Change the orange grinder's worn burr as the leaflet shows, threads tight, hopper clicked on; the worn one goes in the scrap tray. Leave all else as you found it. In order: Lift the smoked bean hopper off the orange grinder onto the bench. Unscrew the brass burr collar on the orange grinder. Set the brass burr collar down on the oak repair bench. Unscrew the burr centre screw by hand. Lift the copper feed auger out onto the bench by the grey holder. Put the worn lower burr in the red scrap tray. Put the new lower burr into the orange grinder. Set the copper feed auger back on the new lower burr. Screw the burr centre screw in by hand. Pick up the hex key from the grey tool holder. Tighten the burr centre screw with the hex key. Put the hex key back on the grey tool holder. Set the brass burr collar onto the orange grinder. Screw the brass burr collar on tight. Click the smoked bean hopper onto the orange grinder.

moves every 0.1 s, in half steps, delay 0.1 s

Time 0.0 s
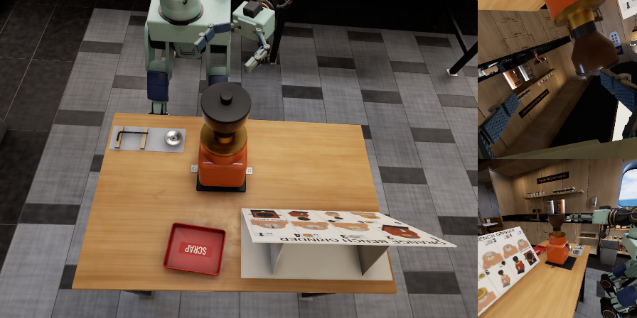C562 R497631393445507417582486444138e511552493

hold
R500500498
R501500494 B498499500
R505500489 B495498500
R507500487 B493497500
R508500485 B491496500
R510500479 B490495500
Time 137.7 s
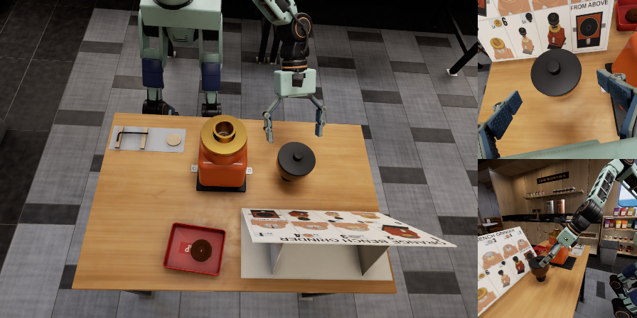C562 R550673365513574434402500481131e476569435

R507544469
R507546467
R508548467
R507548467
R505540471
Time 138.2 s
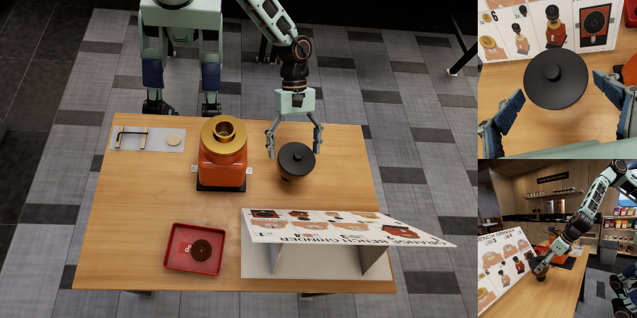C562 R552686356512575435402500482121e480580428

R504530477
R503516488
hold
hold
R500500500500500500470
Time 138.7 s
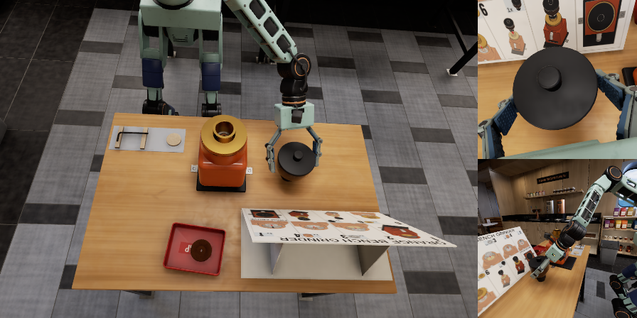C562 R553691352513574434402500481121e482584426

hold
hold
hold
hold
hold
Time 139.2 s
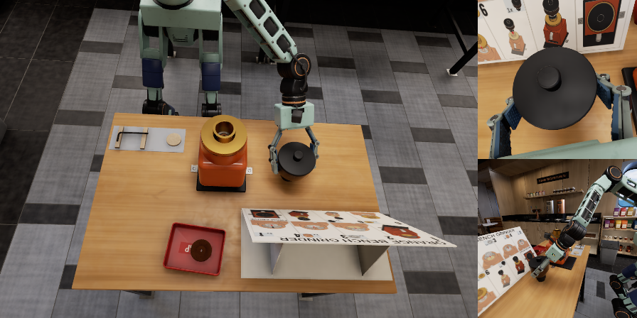C562 R553691352513574434402500481103e482584426

hold
hold
R500472500
R500438500
R500406500e476454523
R498394500e473452525
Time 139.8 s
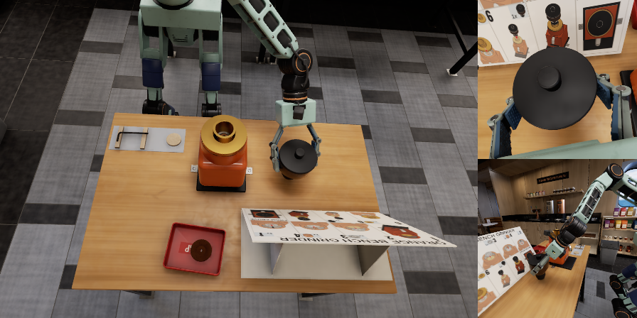C562 R553685352513574434402500481102e480580428

R498390500e475452529
R498388500e477456531
R502386500e479458530
R498388500500502500500e481464528
R492388501e479466528
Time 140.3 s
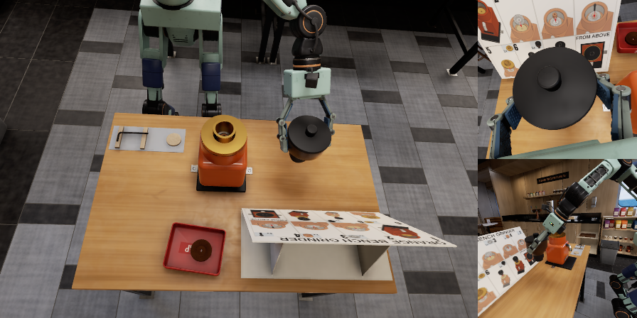C562 R553656352513575435402500481102e473567436

R482392502498502500500e477466529
R458404503498506500500
R432422503500512500500
R408452504500514500500
R396480505500516502500
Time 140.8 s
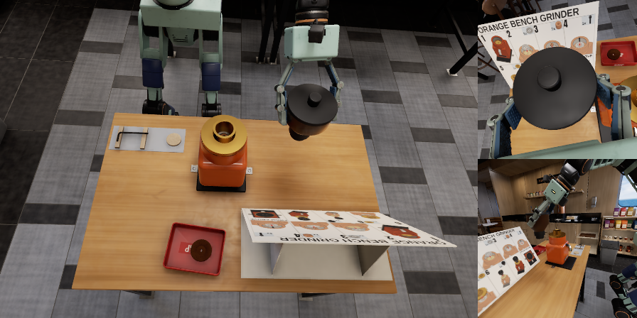C562 R544629353510574434401501486102e465557445

R388498506500518502500e457468545
R388504506500518500500e458472543
R390508506502516500500
R394506505502516502500
R414506505500514502500
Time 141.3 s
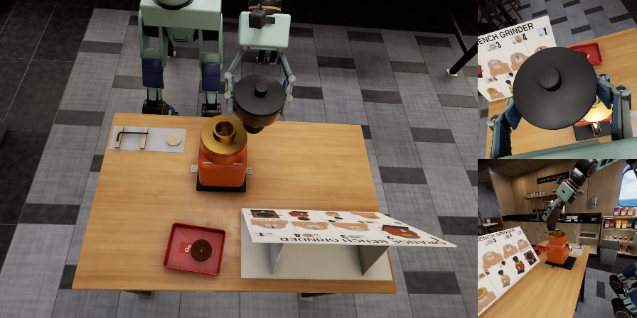C562 R515627354500574433400501501102e453548458

R438504505500510500500
R468502503
hold
R502498500500502502500
R502498500
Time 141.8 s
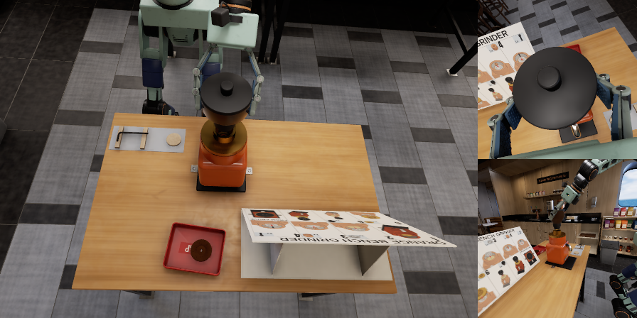C562 R501628355495574433400501508102e451545465

hold
R500502500
R500510498
R500518498
R500520500
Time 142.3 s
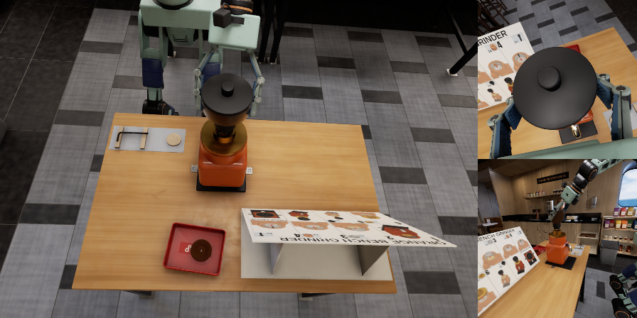C562 R501629355494574433400500509102e451545464

R500516500
R500516500
R500516500
hold
hold
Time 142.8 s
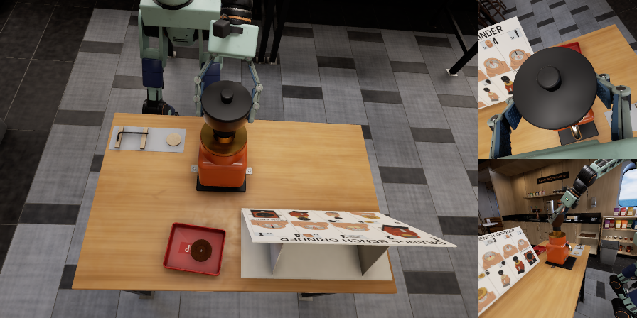C562 R501634355494574433400500509102e452546462

hold
hold
R500508500
R500516500
R500522502
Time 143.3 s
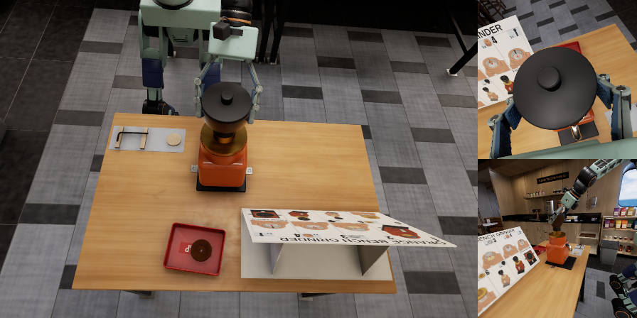C562 R501635355494574433400500509102e452546461

R502530500
hold
R502530500
hold
hold
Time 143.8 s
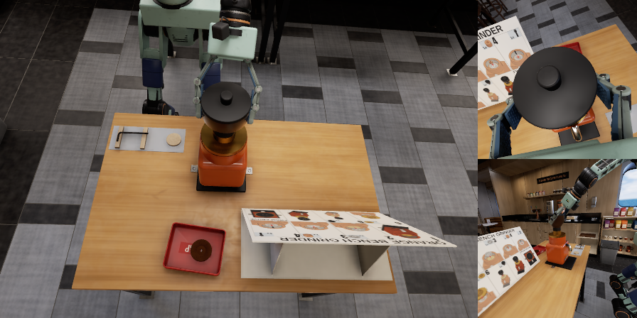C562 R501635355494573432400501509102e452546461

R502520500
R502510500
R502502500
R502494500e493502495
R502492500
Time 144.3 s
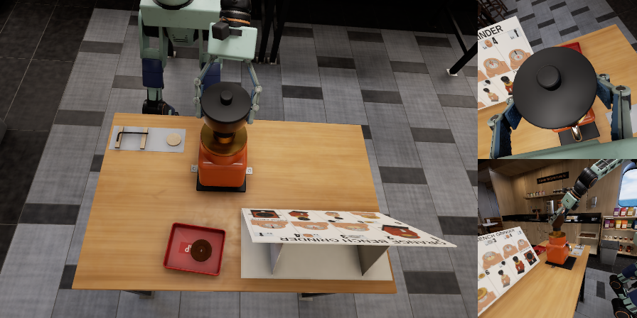C562 R501635355494573432400501509102e452546462

hold
hold
R502496500
R502500500502500502520
hold
hold
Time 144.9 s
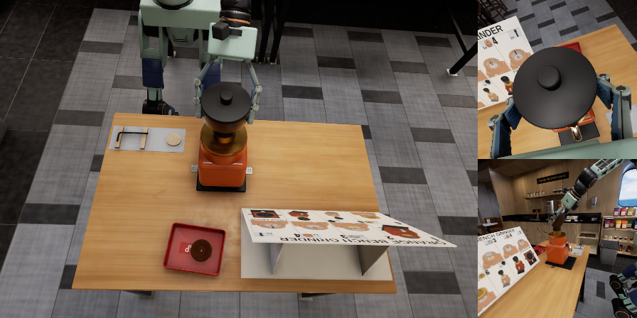C562 R501635355494573432400500509105e452546461

hold
R500502500502500500500
hold
R500498504
R500482516
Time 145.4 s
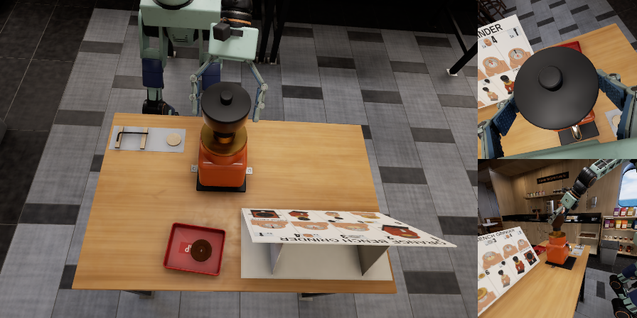C562 R501635355494574433400500509122e451546461

R501464532502500500500
R503448546508500499500
R504436554516500498500
R502434556518500500500
R504438556518500500500
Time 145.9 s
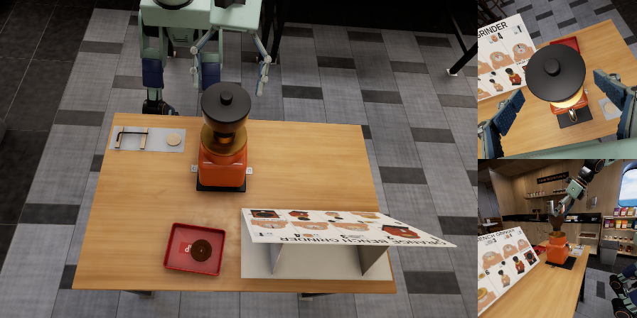C562 R502621367495580440400500508122e452541475

R505452544516500498500
R503464532514500498500
R500482516
hold
hold
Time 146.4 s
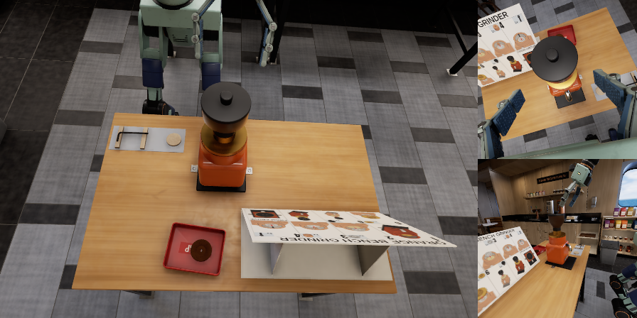C562 R503612375496585447400500508122e453539481

hold
R500500500
hold
hold
hold
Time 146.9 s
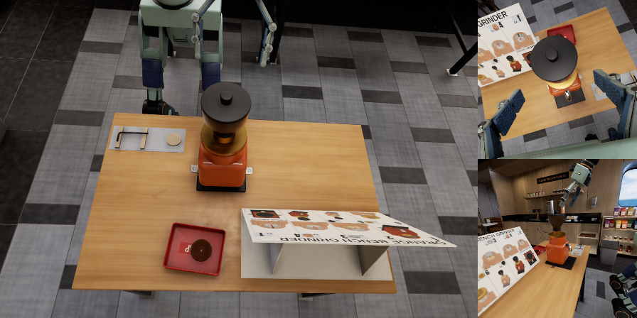C562 R503613374496585447400500508122e453540481

hold
hold
hold
hold
hold
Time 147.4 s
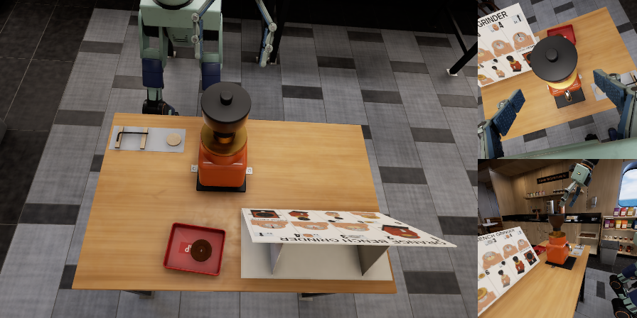C562 R503613374496585447400500508122e453540481

done
